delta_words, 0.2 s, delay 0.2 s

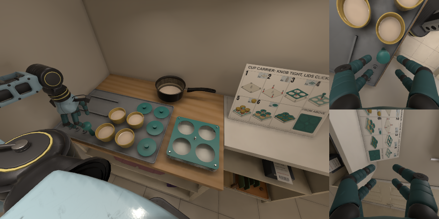R 539 380 84, 44 20 88, 9 -98 18, 36, tips 19 -26 131, 19 26 131, -19 26 131, -19 -26 131. L -371 450 337, 0 100 0, 15 0 -99, 52, tips 18 34 130, 19 -34 130, -19 -34 131, -19 34 131. Base. Head 32 49. Camera 1010, 0 75 66, 100 0 0

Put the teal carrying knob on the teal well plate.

R right 0 tipaway 0 close 1t500500500i500500500m500500500r500500500 L down 25 away 2 open 1t500500500i500500500m500500500r500500500 B500500500
